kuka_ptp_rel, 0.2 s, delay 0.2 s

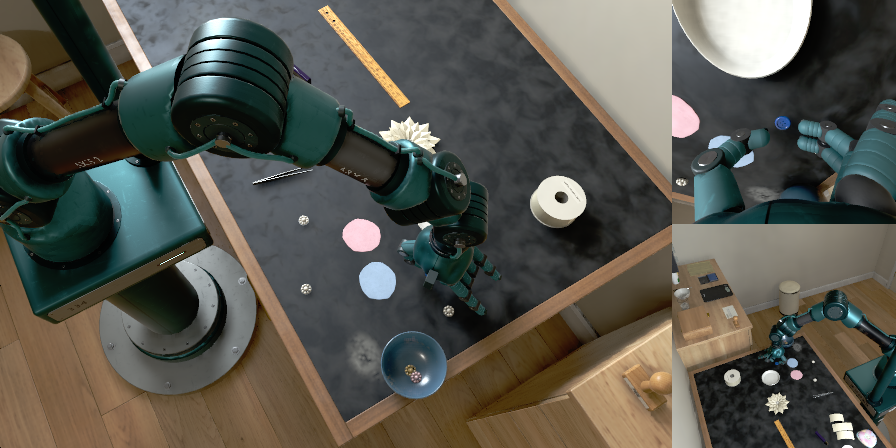R joints -54 49 87 0 42 19, 408 522 22, 1 1 -100, 82 57 2, 31, tips 0 -25 128, 35 102 129, 12 24 131, -12 24 131, -35 101 131. Camera 583 220 962, -33 19 -92, 49 87 0

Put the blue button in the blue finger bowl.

PTP_REL {A1 0.02, A2 0.64, A3 -0.01, A4 0.00, A5 -0.63, A6 -0.01}
